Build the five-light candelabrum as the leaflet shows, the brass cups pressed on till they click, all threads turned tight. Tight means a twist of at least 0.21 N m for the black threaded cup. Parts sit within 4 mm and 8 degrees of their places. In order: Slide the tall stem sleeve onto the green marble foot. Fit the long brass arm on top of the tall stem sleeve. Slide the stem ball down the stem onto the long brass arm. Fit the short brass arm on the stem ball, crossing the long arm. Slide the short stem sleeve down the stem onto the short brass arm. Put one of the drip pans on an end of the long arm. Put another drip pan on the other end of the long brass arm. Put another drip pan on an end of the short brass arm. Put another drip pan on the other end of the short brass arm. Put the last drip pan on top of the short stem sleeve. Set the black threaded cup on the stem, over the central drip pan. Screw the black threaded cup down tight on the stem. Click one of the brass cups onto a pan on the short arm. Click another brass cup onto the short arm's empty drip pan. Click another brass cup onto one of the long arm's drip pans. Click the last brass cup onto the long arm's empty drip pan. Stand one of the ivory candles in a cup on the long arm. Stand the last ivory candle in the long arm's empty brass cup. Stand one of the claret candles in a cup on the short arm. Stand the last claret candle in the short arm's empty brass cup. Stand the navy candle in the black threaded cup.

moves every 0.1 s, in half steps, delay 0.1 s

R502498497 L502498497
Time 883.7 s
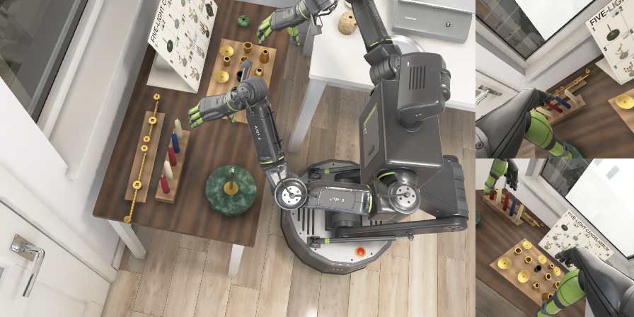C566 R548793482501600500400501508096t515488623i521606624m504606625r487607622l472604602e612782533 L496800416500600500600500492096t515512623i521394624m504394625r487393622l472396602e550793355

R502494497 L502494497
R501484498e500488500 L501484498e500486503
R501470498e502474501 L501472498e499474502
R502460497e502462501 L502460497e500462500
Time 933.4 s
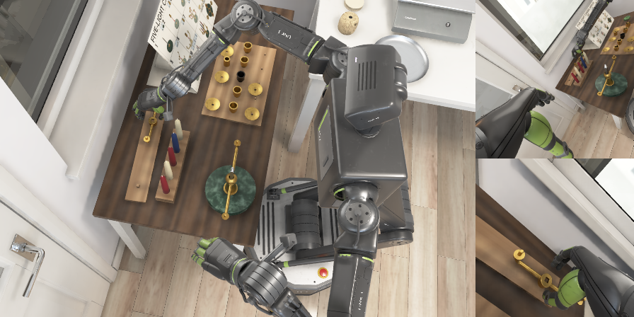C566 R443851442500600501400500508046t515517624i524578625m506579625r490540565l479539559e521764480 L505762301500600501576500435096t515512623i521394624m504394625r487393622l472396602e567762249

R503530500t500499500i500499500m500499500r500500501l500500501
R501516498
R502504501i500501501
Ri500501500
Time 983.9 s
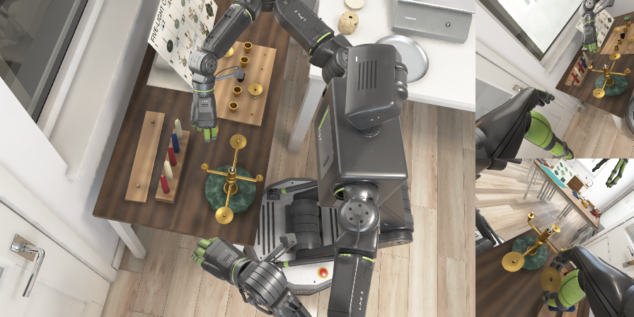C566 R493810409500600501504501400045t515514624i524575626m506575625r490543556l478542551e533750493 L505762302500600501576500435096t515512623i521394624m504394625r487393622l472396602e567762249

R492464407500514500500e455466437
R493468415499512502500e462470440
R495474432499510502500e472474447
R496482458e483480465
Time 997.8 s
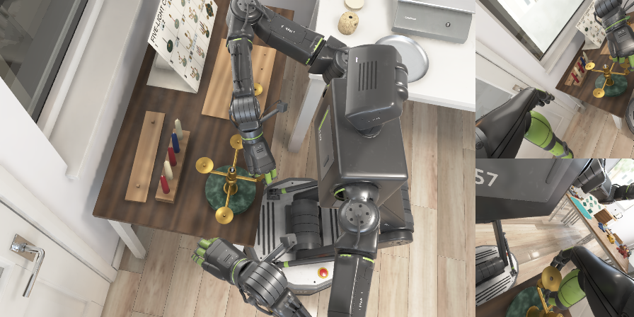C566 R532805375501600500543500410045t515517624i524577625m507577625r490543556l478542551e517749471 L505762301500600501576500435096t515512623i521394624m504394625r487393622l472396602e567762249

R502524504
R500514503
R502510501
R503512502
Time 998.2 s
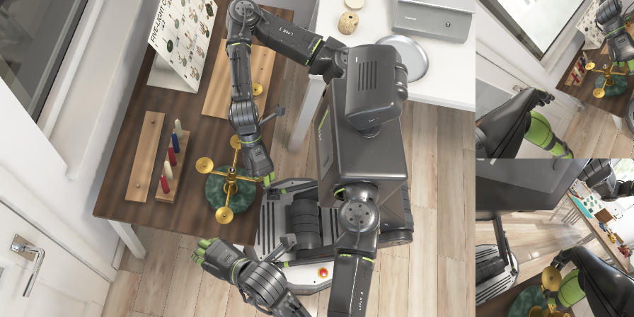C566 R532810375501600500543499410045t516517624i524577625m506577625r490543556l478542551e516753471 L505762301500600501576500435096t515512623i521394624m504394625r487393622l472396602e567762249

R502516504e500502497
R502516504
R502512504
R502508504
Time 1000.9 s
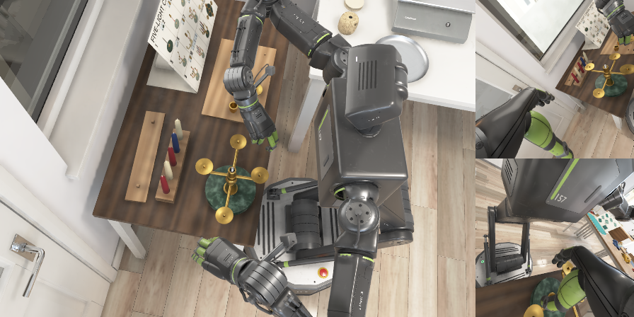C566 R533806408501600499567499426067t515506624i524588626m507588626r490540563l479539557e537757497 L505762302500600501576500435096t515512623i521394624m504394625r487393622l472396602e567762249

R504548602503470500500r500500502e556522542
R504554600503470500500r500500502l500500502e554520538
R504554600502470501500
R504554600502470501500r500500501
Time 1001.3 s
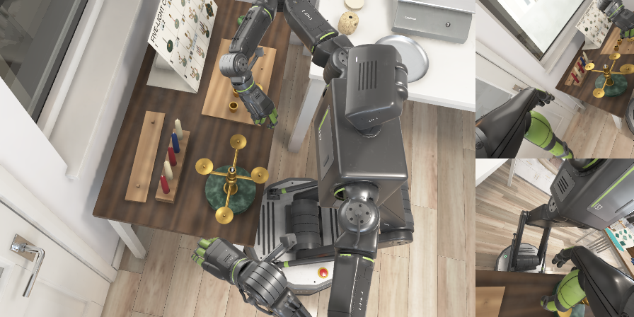C566 R533814428501600500581499441067t515506624i524588626m507588626r490540565l478539559e546761504 L505762302500600501576500435096t515512623i521394624m504394625r487393622l472396602e567762249

R504556600503470500500
R504556600503470500500
R502556598502470501500
R502556598502470501500
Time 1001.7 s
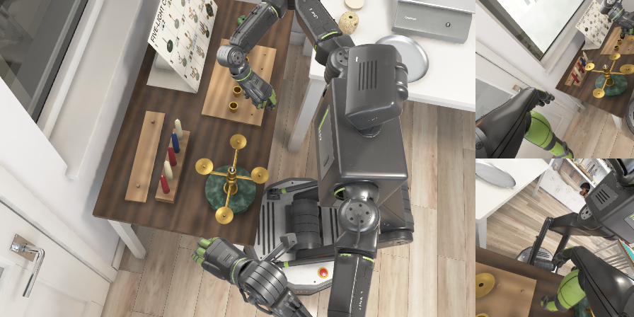C566 R533826449500600500592500460067t515506624i524588626m507588626r490540566l478539560e557764509 L505762302500600501576500435096t515512623i521394624m504394625r487393622l472396602e567762249

R504556600503470500500
R503558597503470500500
R504558590502472501500e515504503
R503556564502480501500e504502501
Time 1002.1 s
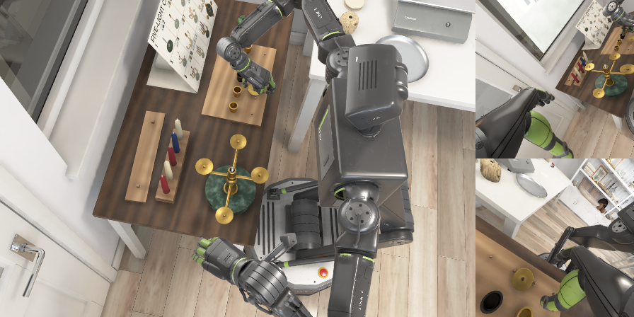C566 R534840472500600500599500484067t515506624i524588626m507588626r490540566l478539560e565766512 L505762302500600501576500435096t515512623i521394624m504394625r487393622l472396602e567762249

R501548533502488501500
R502530511
hold
R500500500
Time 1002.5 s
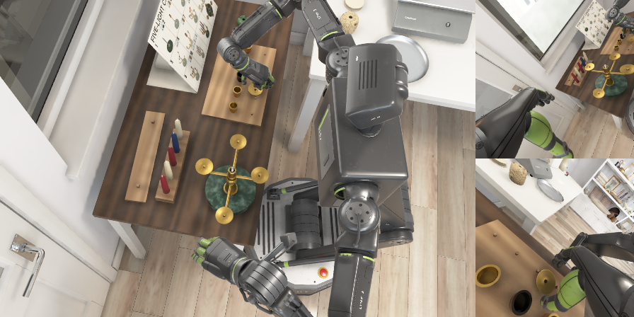C566 R534849479500600500600500492067t515506624i524588626m507588626r490540566l478539560e565767511 L505762302500600500576500435096t515512623i521394624m504394625r487393622l472396602e567762249

hold
R500500500
R501514498
R503528500
R502534501
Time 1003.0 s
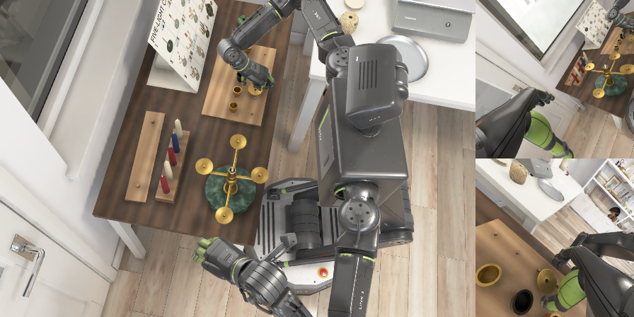C566 R534850479499600500600501492067t515506624i524588626m507588626r490540566l478539560e564768511 L505762302500600500576500435096t515512623i521394624m504394625r487393622l472396602e567762249

R500530500
R501518498
hold
hold
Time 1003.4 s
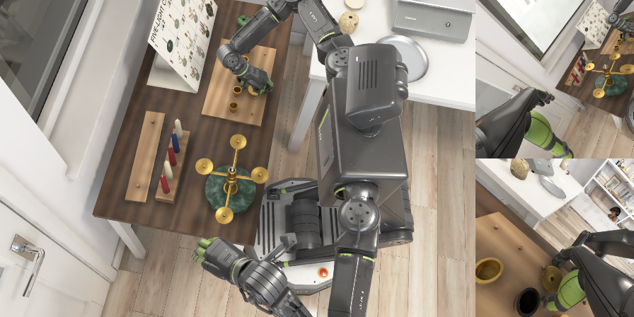C566 R534856479500600500600500492066t515506624i524588626m507587625r490540566l478539560e562770510 L505762302500600501576500435096t515512623i521394624m504394625r487393622l472396602e567762249

Rm499501501
Rt500506500i500495500m499494501
Rt500512500i500489500m499488501
Rt500512500i500489500
R499504502500500503500t500510500i500490500m500488500
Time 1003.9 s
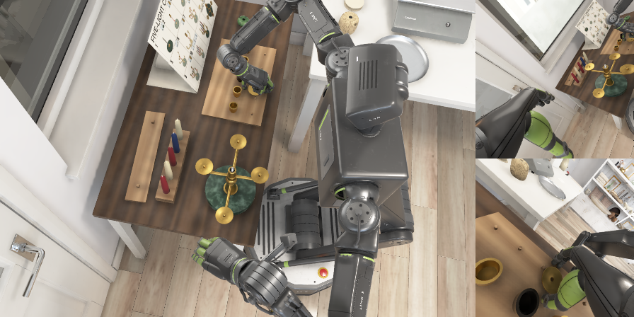C566 R534856479501600500600499492058t515511624i524583626m507585625r490540566l478539560e562770510 L505762302500600501576500435096t515512623i521394624m504394625r487393622l472396602e567762249

Rt500498500i500499500m500495500
Rt500502500i500498500m500499500
Rt501510499i499495499m500496499r500500498l501500498
Rt501519497i499491498m500492498r500500497
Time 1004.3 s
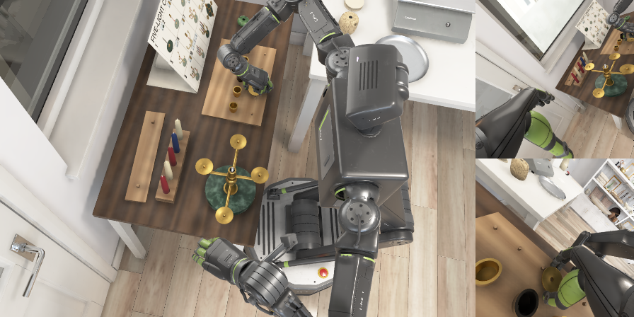C566 R534856479500600500600500492048t515515625i524577626m506579625r490540565l479539559e562770510 L505762301500600501576500435096t515512623i521394624m504394625r487393622l472396602e567762249

R499500502t501520496i499490498m500491498r500500497l501500497
R498476499t502521496i499489498m500489498r500500497
R499450492500504500500r500500497l501500497
R495434469500518500500r500500497
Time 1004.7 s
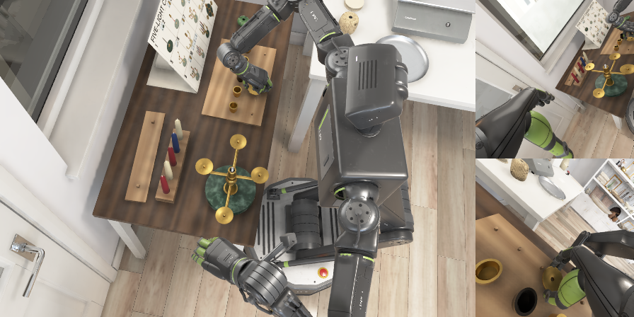C566 R534853479500600500600500491045t515517624i524576625m506578625r490540562l479539556e563769511 L505762302500600500576500435096t515512623i521394624m504394625r487393622l472396602e567762249

R490432446500530500500r500500497l500500498
R485440429500536500500r500500497l500500498
R482450420500538500500
R483454415500540500500r500501498l500501498e472488491
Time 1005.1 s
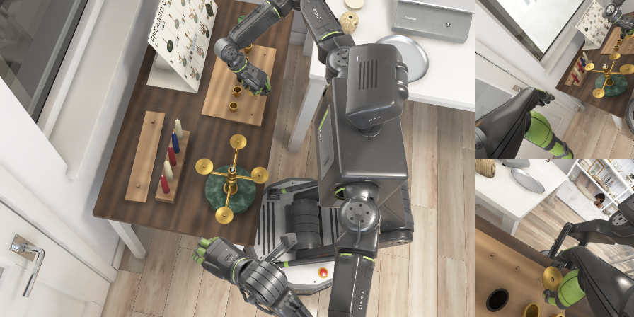C566 R531839466500600501595500469045t515517624i524576625m506578625r491540558l479539553e563767511 L505762302500600500576500435096t515512623i521394624m504394625r487393622l472396602e567762249

R483454415497538500500
R483454415497538500500
R483454415500538500500r499501499l500501499
R481456414500538500500
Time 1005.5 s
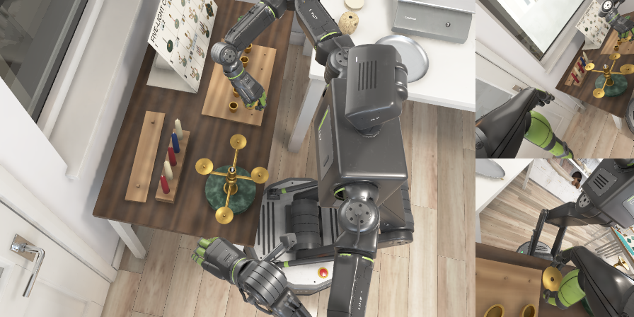C566 R526828445500600501580501440045t515517624i524576625m506578625r490541557l479540552e555765508 L505762302500600501576500435096t515512623i521394624m504394625r487393622l472396602e567762249

R481456414499540502500
R483454415499540502500r500502499l500501500
R483454415497538500500e464486481
R483454415497538500500e461480479
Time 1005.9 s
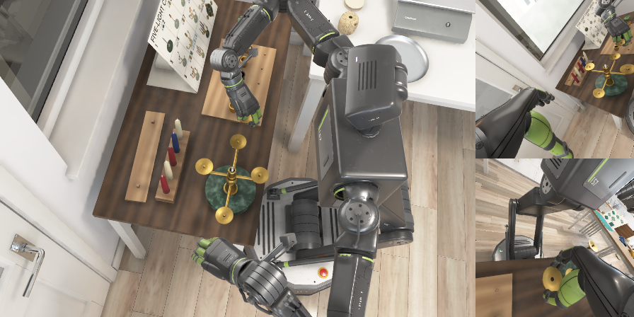C566 R523820428500600501562501422045t515517624i524576625m506578625r490543556l478541551e549764505 L505762302500600500576500435096t515512623i521394624m504394625r487393622l472396602e567762249

R483454415499540502500e461480476
R483456415499540502500e457478468
R483458415499538502500e454472464
R483460415499538502500
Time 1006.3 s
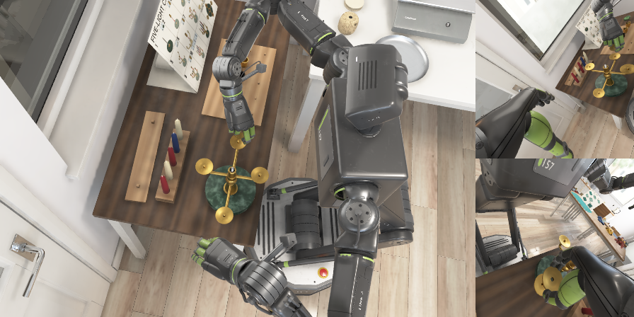C566 R518810409500600501537501407045t515517624i524576625m506578625r490543556l478542551e539759499 L505762302500600500576500435096t515512623i521394624m504394625r487393622l472396602e567762249

R483460415497538500500
R481458414497538500500
R482460417500538500500
R486466425500534500500e461452442
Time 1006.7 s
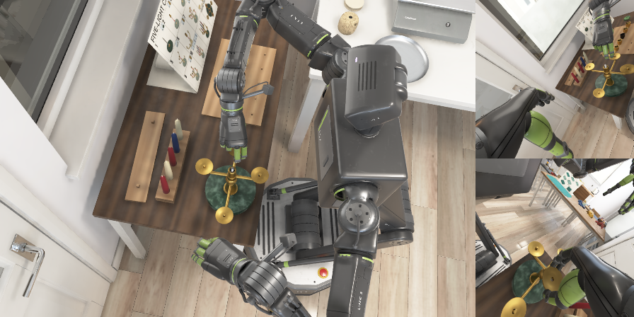C566 R513801388500600501506501400045t515517624i524576625m506578625r490543556l478542551e526749485 L505762302500600501576500435096t515512623i521394624m504394625r487393622l472396602e566762249

R488472439499528502500e472456450
R494482468499518502500
R500494493
hold
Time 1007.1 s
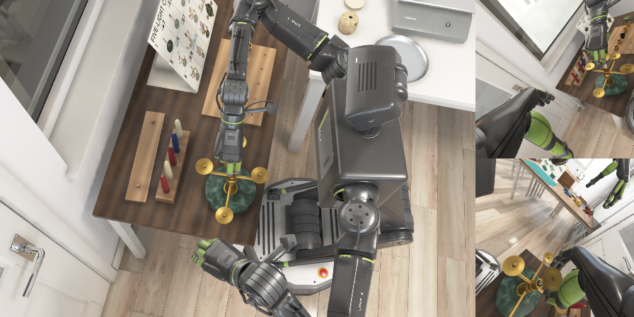C566 R512797379500600501492501400045t515517624i524576625m506578625r490543556l478542551e522743478 L505762301500600501576500435096t515512623i521394624m504394625r487393622l472396602e567762249

hold
hold
hold
hold
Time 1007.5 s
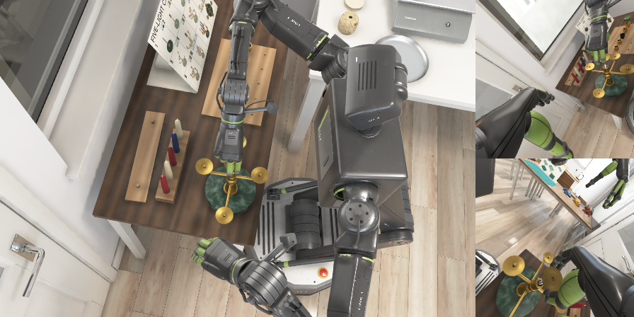C566 R512797379500600501492501400045t515517624i524576625m506578625r490543556l478542551e522743478 L505762302500600501576500435096t515512623i521394624m504394625r487393622l472396602e567762249

hold
hold
R503512502499500502500
R503528502
R503534502499500502500
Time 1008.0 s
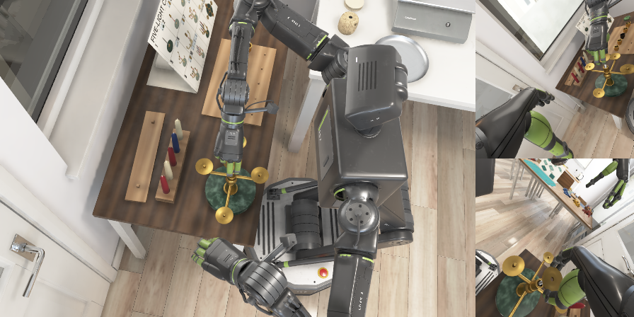C566 R512799379499600500492500400045t515517624i524576625m506578625r490543556l478542551e522745478 L505762301500600501576500435096t515512623i521394624m504394625r487393622l472396602e567762249

R503532502
R503522502499500502500
R503514502
R503512502
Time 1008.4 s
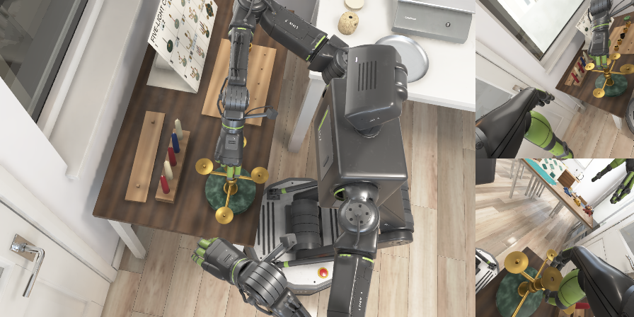C566 R512806379498600500492500400045t515517624i524576625m506578625r490543556l478542551e521748478 L505762301500600501576500435096t515512623i521394624m504394625r487393622l472396602e567762249

R502514501
R502516501
R500516503
R502512504
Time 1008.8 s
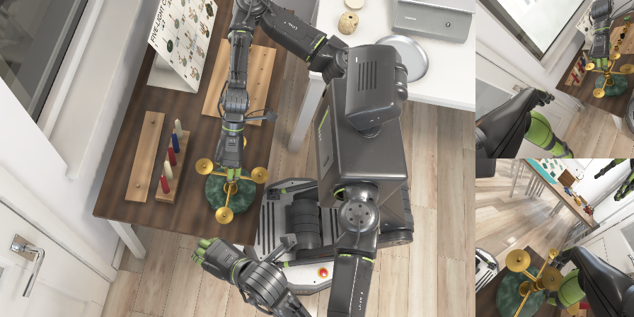C566 R512809379498600500492500400045t515517624i524576625m506578625r490543556l478542551e521750478 L505762301500600501576500435096t515512623i521394624m504394625r487393622l472396602e567762249

R503508502
R502504501e498498496
R502502501e498498496
Re500498500
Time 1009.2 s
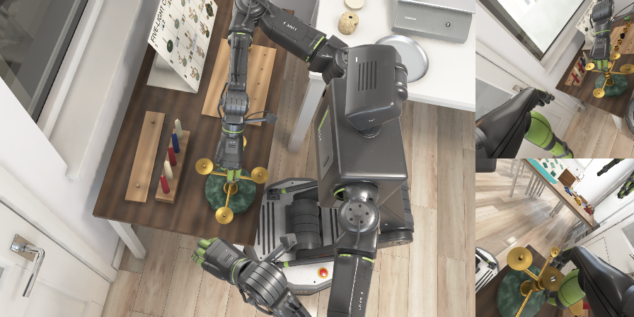C566 R512811379498600500492500400045t515517624i524576625m506578625r490543556l478542551e521750478 L505762301500600501576500435096t515512623i521394624m504394625r487393622l472396602e567762249

hold
hold
R502498504t501515497i499492499m500492498
R500496503t500505500i500497500m500497500
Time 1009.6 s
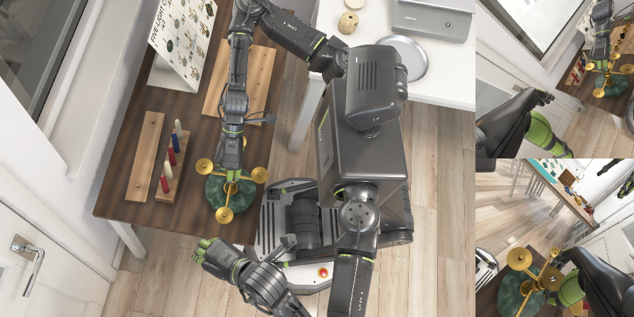C566 R512811379498600500492500400045t515517624i524576625m506578625r490543556l478542551e521750478 L505762301500600501576500435096t515512623i521394624m504394625r487393622l472396602e567762249

R502496501t500499500i500501500m500501500
R503492502t500497500i500503500m500503500
R502470507t500496500i500505500m500505500
R503450517500498500500t500491500i500510500m500509500r500498504l501498502
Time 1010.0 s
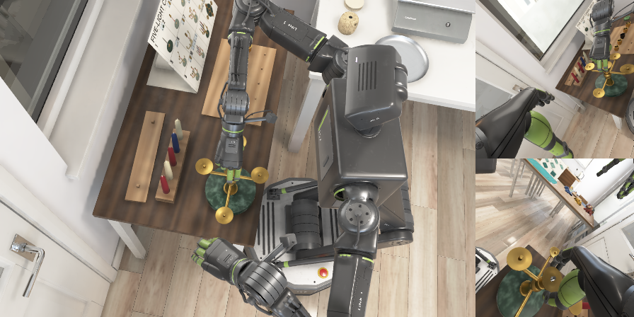C566 R512808380498600500492500400051t515514625i524579625m506581625r490543556l478542551e521749479 L505762301500600501576500435096t515512623i521394624m504394625r487393622l472396602e567762249

R506454552500492500500t500493500i500507500m500506500l501497503
R510464587500488500500t500496500m500503500r500498507l500498505
R513472604500488500500r500500504e571510579
R511480607501486498500i499500500r500500504l501500503e574516575
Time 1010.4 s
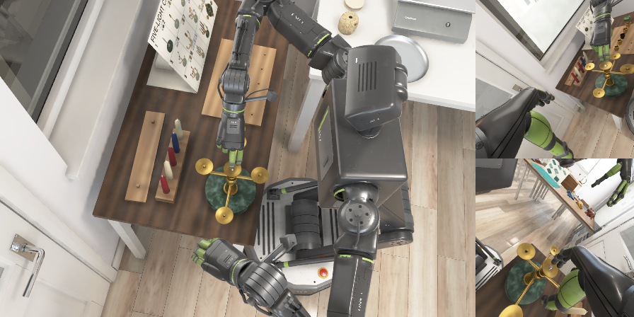C566 R513800395498600500499500400064t515507625i524586625m506587626r490541562l478539556e533749492 L505762302500600501576500435096t515512623i521394624m504394625r487393622l472396602e567762249

R510498604501486498500l501500502e576524566
R509518603501486498500r500500502e578530560
R509536599501486498500r500500502l500500502e575532550
R509548596501486498500e569528538
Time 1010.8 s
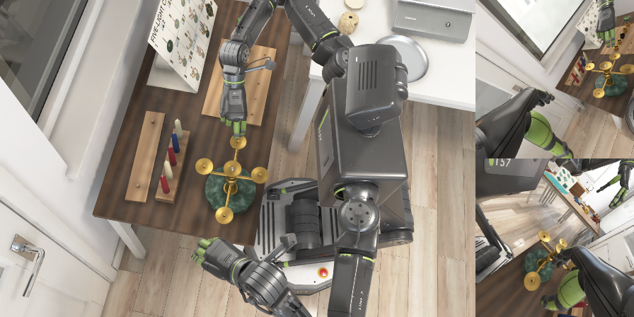C566 R515803418498600499509499400065t515507625i523586625m506587626r490541565l479539558e550755506 L505762302500600501576500435096t515512623i521394624m504394625r487393622l472396602e567762249

R510552594501486498500r500499501
R508550593501486498500
R508552593503486500500
R508552593502486501500
